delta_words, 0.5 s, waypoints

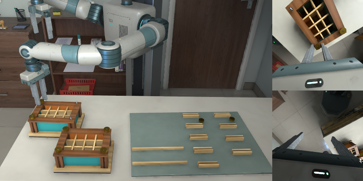R -511 491 1391, 0 100 0, 77 0 -63, 128. L -445 693 1030, 1 100 0, -45 0 -89, 34. Base. Camera 801, 1 52 85, 100 -1 0

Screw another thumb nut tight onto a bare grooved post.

R right 0 L right 1 ccw 1 close 34 B500500500
